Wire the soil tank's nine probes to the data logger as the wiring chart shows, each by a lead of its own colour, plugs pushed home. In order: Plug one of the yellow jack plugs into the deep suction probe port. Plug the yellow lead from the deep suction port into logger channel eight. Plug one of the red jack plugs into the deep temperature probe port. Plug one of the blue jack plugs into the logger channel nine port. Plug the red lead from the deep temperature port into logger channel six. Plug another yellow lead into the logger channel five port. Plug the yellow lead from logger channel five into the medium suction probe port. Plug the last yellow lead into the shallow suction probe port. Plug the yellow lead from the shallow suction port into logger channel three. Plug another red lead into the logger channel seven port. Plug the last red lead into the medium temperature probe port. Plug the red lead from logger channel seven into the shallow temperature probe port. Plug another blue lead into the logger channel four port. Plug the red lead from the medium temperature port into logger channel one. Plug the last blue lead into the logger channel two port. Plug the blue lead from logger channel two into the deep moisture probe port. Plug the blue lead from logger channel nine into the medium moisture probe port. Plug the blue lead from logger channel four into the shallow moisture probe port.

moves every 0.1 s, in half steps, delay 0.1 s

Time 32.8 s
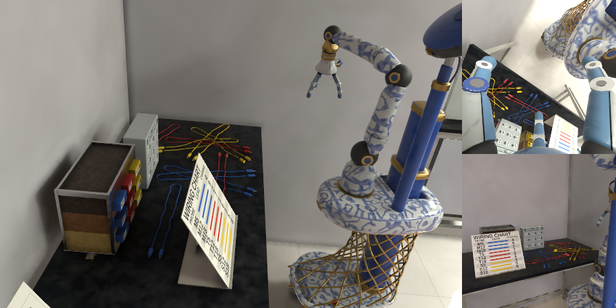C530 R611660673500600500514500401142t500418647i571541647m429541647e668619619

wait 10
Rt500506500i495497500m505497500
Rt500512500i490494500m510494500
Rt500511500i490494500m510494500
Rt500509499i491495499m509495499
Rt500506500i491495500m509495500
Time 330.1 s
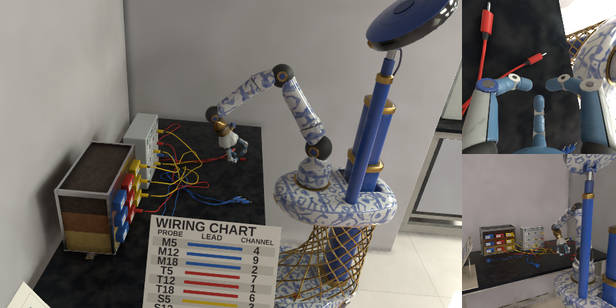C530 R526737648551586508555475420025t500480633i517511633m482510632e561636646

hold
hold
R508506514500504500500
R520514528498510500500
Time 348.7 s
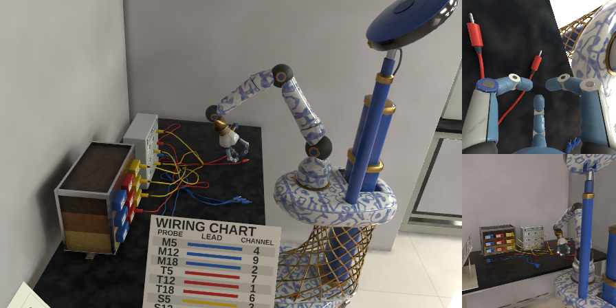C530 R528738649552585505550474418025t500480633i518510633m483510632e561636645

R516510512500468500500
R516510512500466500500
R516510512500466500500e512494500
R516510512500466500500
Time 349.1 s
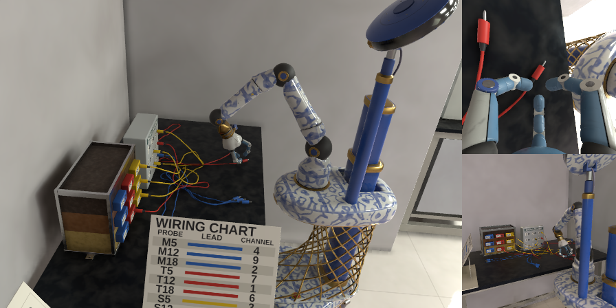C530 R532740652549586517569474433025t500480633i518510633m483510632e564634644

R516510512500468500500
R514514510500470500500
R512520510500474500500
R508524506502484500500
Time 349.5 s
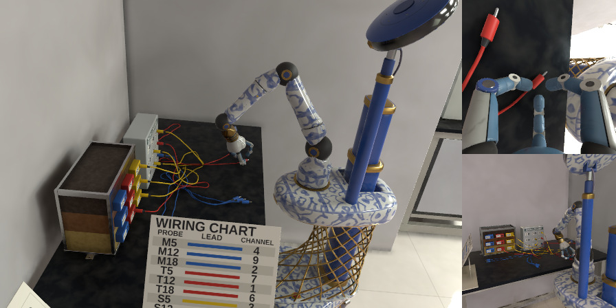C530 R535743654544586526581474448025t500480633i518510633m483510632e565633644

R502526502t500503500i497498500m502499500
R500518500500498500500t500505500i495497500m504498500
R500510502
R502510502t500501501i499500500m502496501
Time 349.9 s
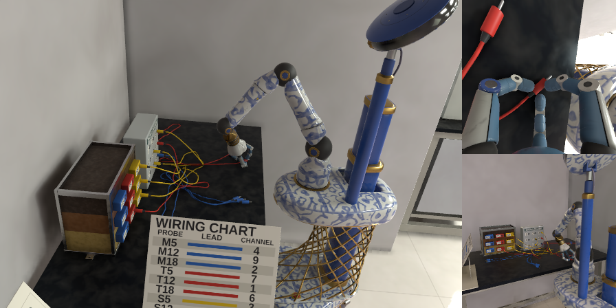C530 R535747655543586529584474452018t500484632i515509633m487510632e564634644

R502512502t500498501m503496501
Rt500500499i498498498m500498499
Rt500502499i495496498m501497498
hold
R500510500
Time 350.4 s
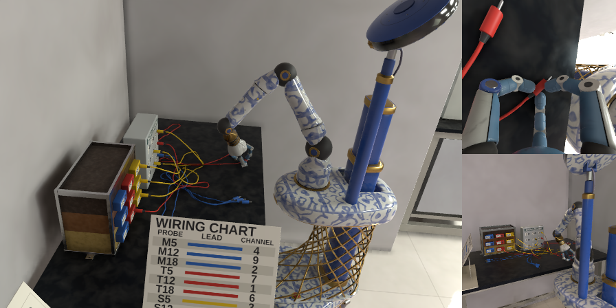C530 R535747655543586529584474452015t500485631i515509631m489509631e564634644

hold
hold
R502486500
R500464500
R496444492500490500500m501498499
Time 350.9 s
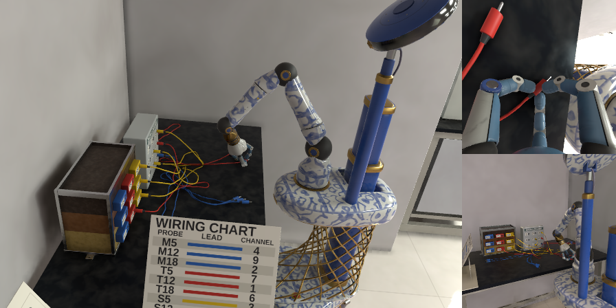C530 R535743655543586529584474452012t500485632i511506630m489508631e566632643

R490440480500478498500i500500501
R482458468502462498500
R472480458502450498500m501499499
R470490452502444498500
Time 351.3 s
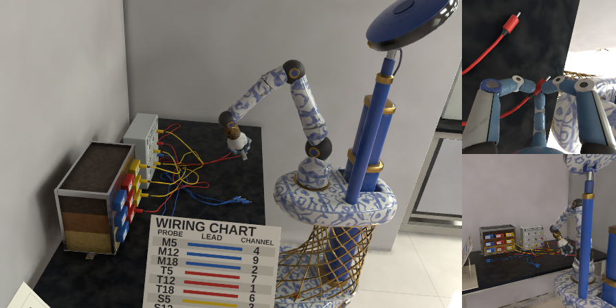C530 R531734649534585539593474476012t500485632i511506631m489508631e571628637

R470492452502442498500
R472492452500442500500
R472492450500440500500t500502500i499500500m502498499
R472492452502440500500t500502499i498499499m503498498
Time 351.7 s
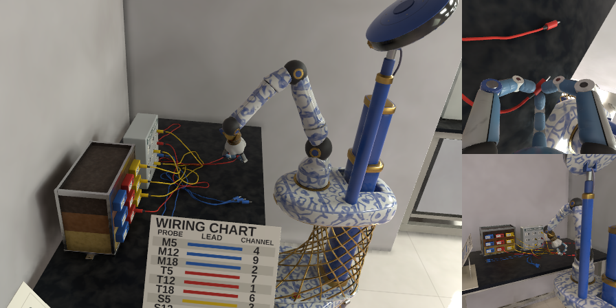C530 R524733639514585551595473518012t500485632i511506631m489508631e572626631

R472492454502442500500t500503499
R472492452500442500500i498499499m504497498e516492490
R474492454500442500500m504497497
R474492456502442500500t500503498
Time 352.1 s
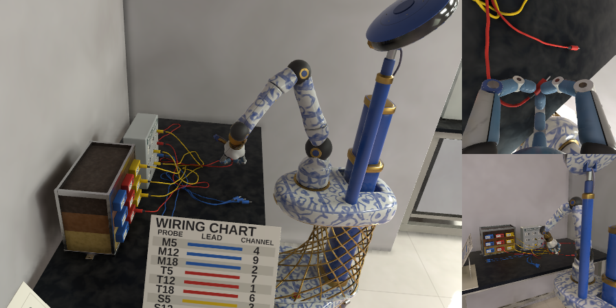C530 R518731631494585553581473552010t500486632i510506631m489509632e574625629

R472492454502442500500
R472492454500442500500
R472490456500440500500
R472492456500440500500
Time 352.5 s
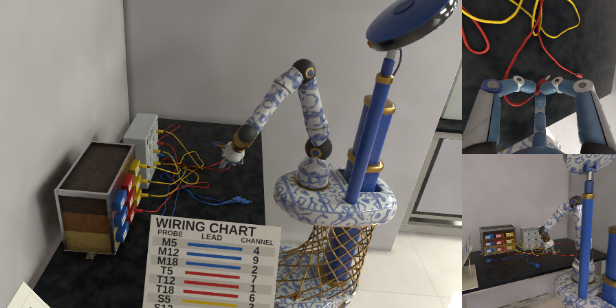C530 R511730621472584546552473581010t500486632i509506630m489509632e579623626

R472492456500442500500
R472492458500440500500
R474492458500442500500i500500501m504496497
R472492458500442500500
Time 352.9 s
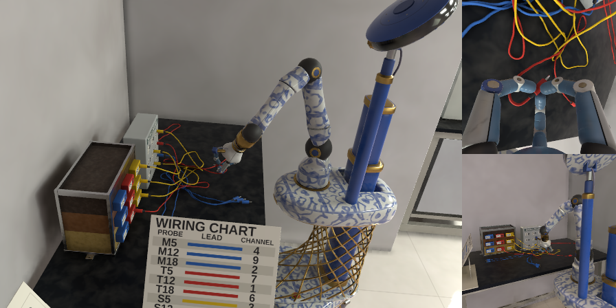C530 R503728610454584528507472596010t500486632i509506631m489509631e585621625

R468492460500442502500
R454490462500444504500e490504522
R438488466500452506500
R418488483500468508500
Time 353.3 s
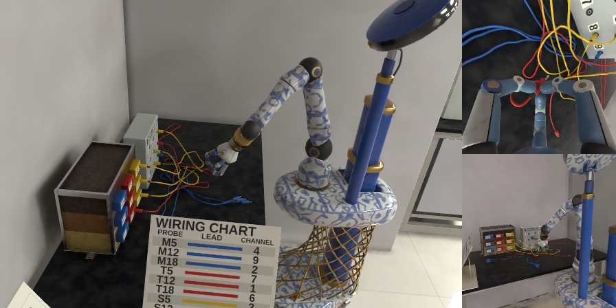C530 R495726602445583510473472592010t500486632i510506631m490509632e584621627

R406486495500486512500
R400486503500496514500
R402486507500500514500
R402486507500502514500
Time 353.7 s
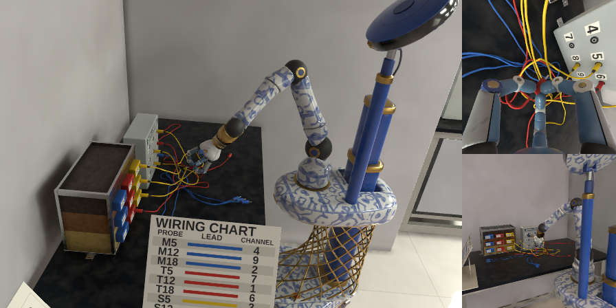C530 R475724601439579504465468588010t500486632i510506631m490509632e572627633

R402486507500502516500
R404494507500500514500
R410504507500500512500
R428528507498502510500
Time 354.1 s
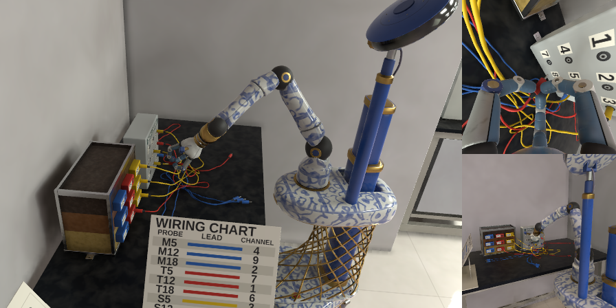C530 R452722602431573504468465588010t500486632i510506631m490509632e556637636

R450550504i500501500m503494496
R468554502500500504500
R478546502i498499498m502495498
R490528502
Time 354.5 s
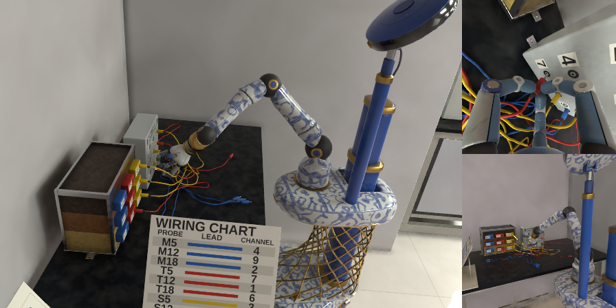C530 R444731603430571504469464588010t500486632i510506631m490509631e549643635

Rt500503499i499499499m502496499
Rt500502500i501500501m500497500
Rm500497499
Rt500503499m501496499
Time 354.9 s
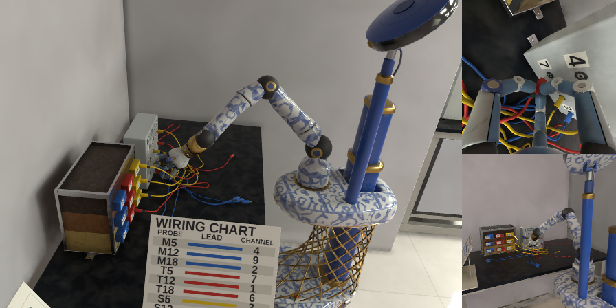C530 R444734603429571505470464588009t500486633i509505630m490509632e547645635

hold
hold
hold
R496502504498504500500
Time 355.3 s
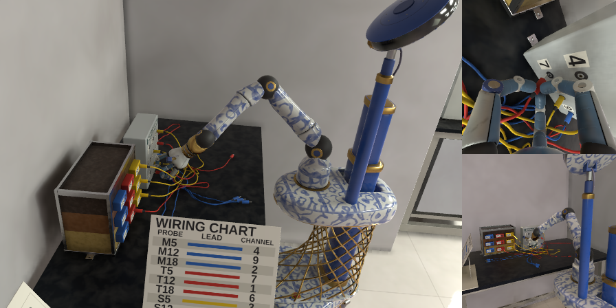C530 R444734603429571505470464588010t500486633i509505631m489509633e547645635

R492504508498510498500
R490506510498512498500
R492506508498510498500
R494502506
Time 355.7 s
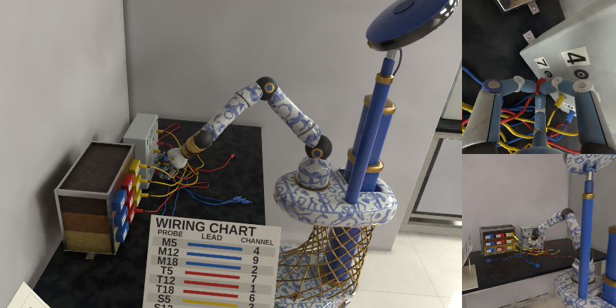C530 R442735605431572508475466591010t500486633i509505631m489509633e545646635

R498500502500502500500
R500500500
hold
hold
R496506502
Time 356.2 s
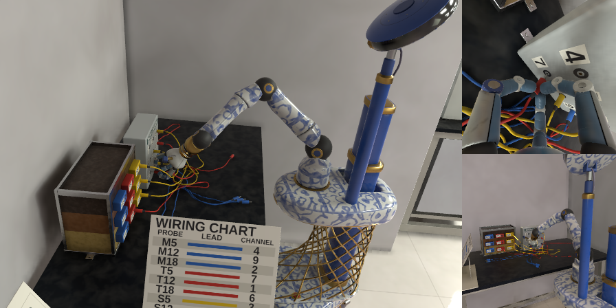C530 R442735605431572509477466591010t500486633i509505631m489509633e545647634

R494510506
R492510506
R492506506
hold
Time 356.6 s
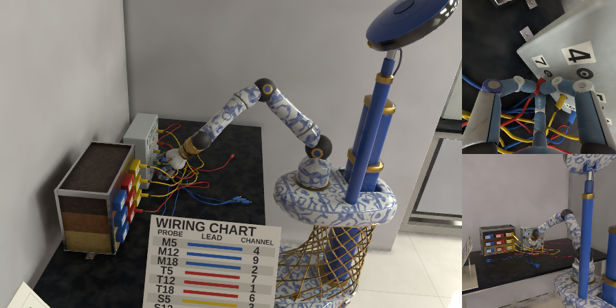C530 R441737606431572509477466591009t500486633i509505631m489508633e544649635

R494500500
R494496496i499499500m503496498
Rt500504498m503496497
Rt500503499m502497498
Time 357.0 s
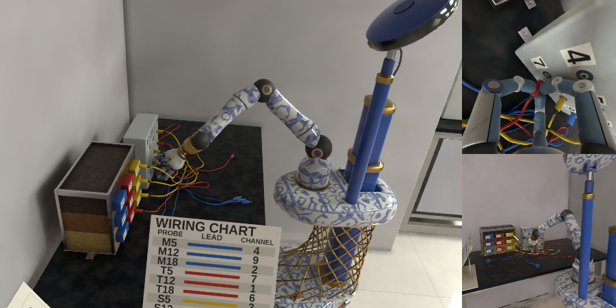C530 R440737606431572509477466591009t500486633i509505631m489508633e543649635

hold
Rt500503498m503496498
hold
Rt500504498i498499499m504495497
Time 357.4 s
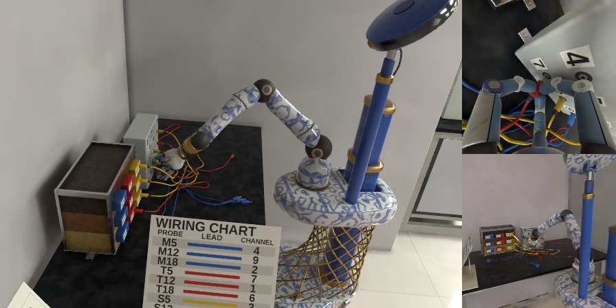C530 R440737606431572509477466591009t500486633i509505631m489508633e543649635

R498500500500500504500t500507496i495497496m508493494
R496498498500500508500t500510493i491495492m512491490
R494498498500500510500t500511493i491495493
R494498498500500512500i493496496
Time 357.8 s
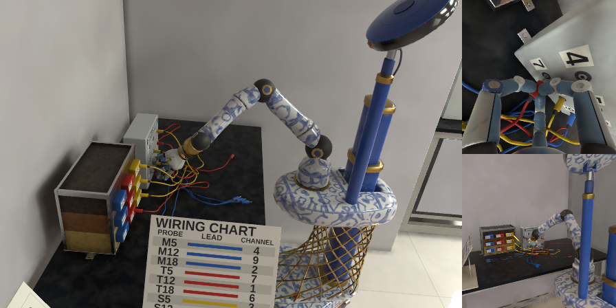C530 R440737606429570510478465591007t500487633i506503628m489509633e543649634

R494498498500500512500m512490490
R494498498500500510500i496498499m513490490
R494498500500500510500t500510493i499499501m511490491
R494498500500500510500m511490491
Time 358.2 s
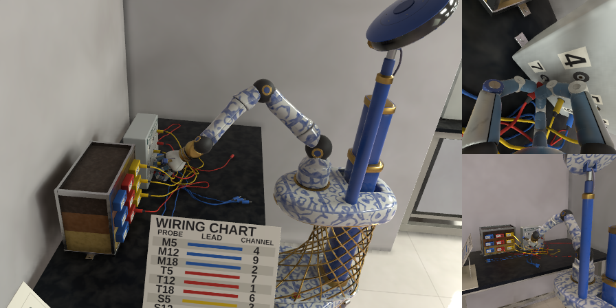C530 R439736606424564510481463591003t500487633i501501625m490509633e543649634

R496498498500500508500t500509494i501500503m510491492
Rt500509495i502501504m509491493
Rt500508495m508492493
R496498500t500507495i503502504m507492494
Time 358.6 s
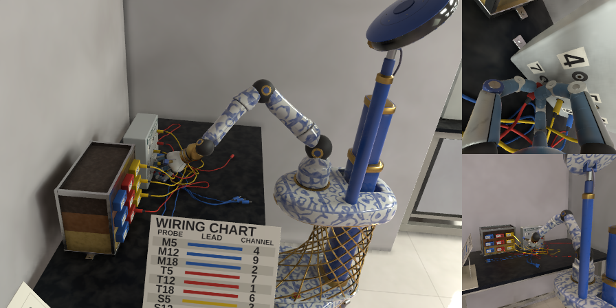C530 R438736605421561510483462591003t500487634i501501625m490509634e543649634

R498498500t500507495i503502504m507493494
R504498500t500506497i504502505m505494496
R512498500t500503498i506503506m502496498
R518500500500500496500t500501499i507504506m499497499
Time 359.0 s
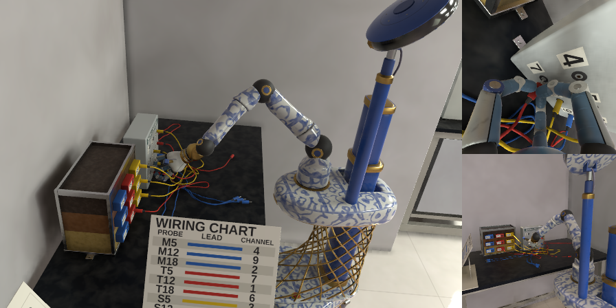C530 R439736605421560510483462591005t500487634i504503628m490510634e543649635

R518498500500500492500i506503504
R512498500500500488500t500501498m499496498
R508498500500500484500m500495498
R506496502500500484500m500495498
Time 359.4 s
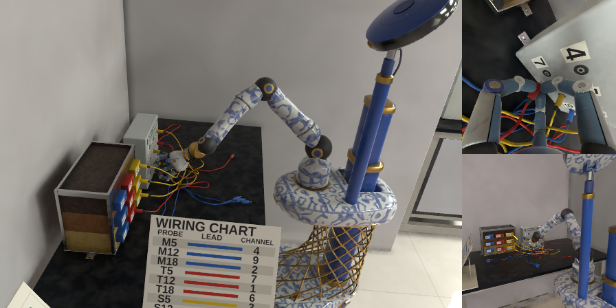C530 R442736605424564510481463591010t500486634i510506633m489509634e545647634

R506496502500500486500t500502498
R504498500500502490500t500503498m501495498
Rm502495497
Rt500504498
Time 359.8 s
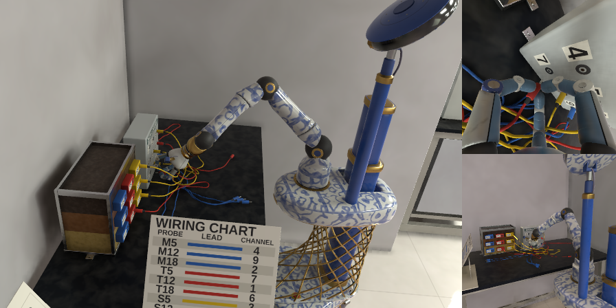C530 R444735605431572510477465591012t500486633i511506633m488508634e546645633

hold
Rm503495497
Rt500505497m503494496
R504500500m504494496
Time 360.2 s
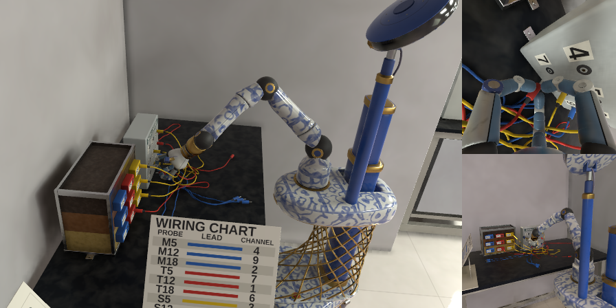C530 R444735605431572510477465591012t500486633i511506633m487508634e546646633

R518500498
R536500496498498500500
R550500486498492500500t500506497m505493496
R560502474500486498500t500506496m505493495
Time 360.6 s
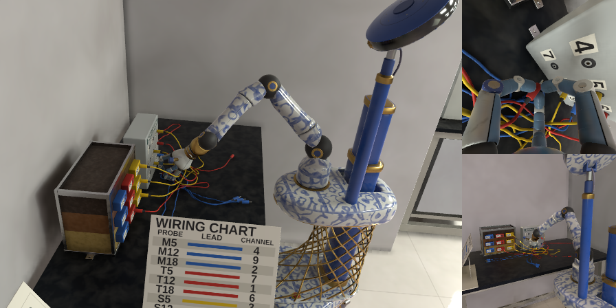C530 R450735604431572508475466591011t500486633i511506633m487508634e550642633

R570506448502470494500t500506496
R578508427502456492500t500506496m505492495e530474504
R581508417502448492500m506491495e528478506
R585510411500444492500t500507496
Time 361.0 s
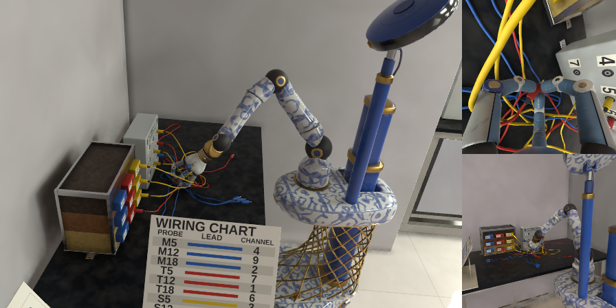C530 R464736591433574493454466582011t500486633i511506633m488508633e555637633

R587510407502444492500m506491494
R585510407504444492500
R563514414504450492500t500507495m507490493e504494472
R533518420502460494500e488506466
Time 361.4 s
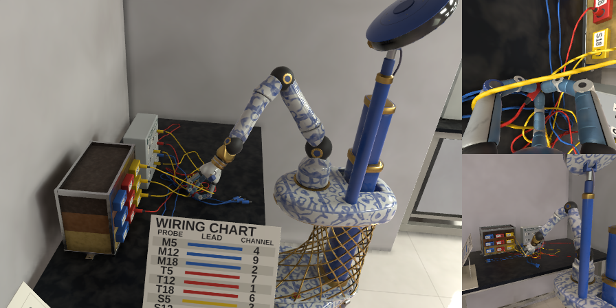C530 R482739569447578468421468553011t500487633i511506633m488508634e559633628

R494524436500478498500e468520464
R468526450m508489493e456532470
R464530466t500507494m508489492
R472528480t500505494i503501499m506490492
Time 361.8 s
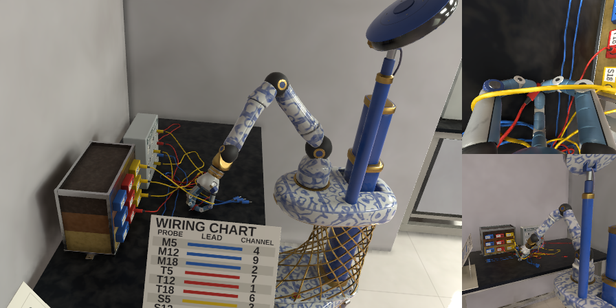C530 R480744558452579463416470545011t500487633i511506633m488508634e554637623

R482516490t500498494i508505499m500493492
Rt500496497m498493494
R492506498500500500500t500495498i505503500m497494495
R494506498t500495501i501501501m496495498
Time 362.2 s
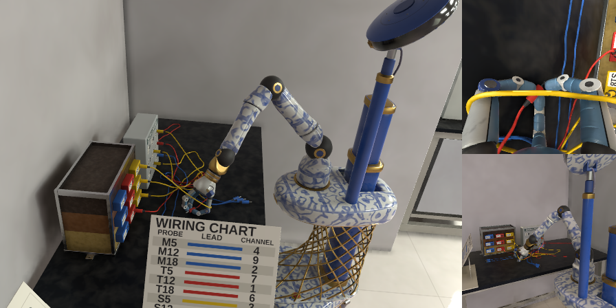C530 R477746557452579462416470545016t500485628i517510632m488507629e549641622

Rt500495503m495495500
R496502500t500494504m494496501
R494486502t500493505m494497503e504498510
R492468508502502500500t500492506m493498504
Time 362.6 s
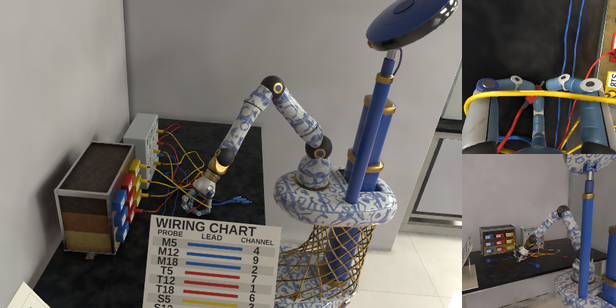C530 R477746557452579462416470545019t500483629i518511633m486506628e550640621

R486456532506502496500t500495504m495501504
R488460554510502490500m500505503
R492472554510500488500t500502500
R494482542508500490500t500503499m502504501
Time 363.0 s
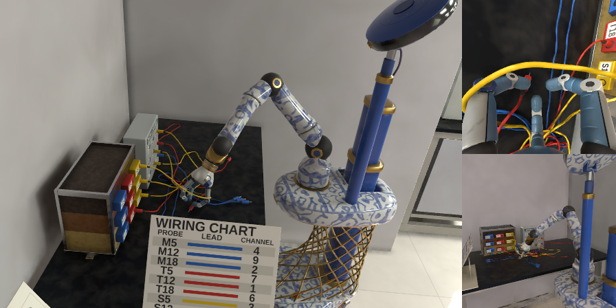C530 R476738565457584467414473543027t500477634i518511633m481508633e550642636

R496492522t500503499
R498498508
hold
hold
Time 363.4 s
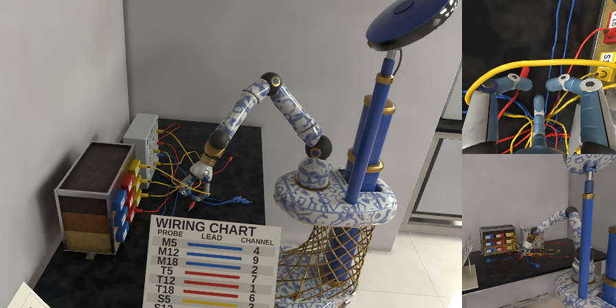C530 R476737568459585468413475543025t500479633i518511633m482510633e550643639

hold
R502504498502490500500
R504508496502478500500
R504512496502472498500
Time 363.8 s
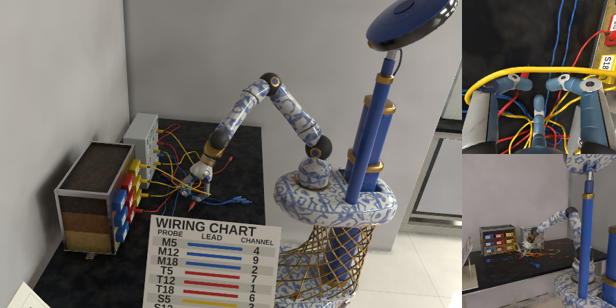C530 R476737568462586466410474536025t500479633i518511633m482510633e549645642

R506512494500470498500
R506512490500468500500
R506512492500468500500
R506514492502468500500
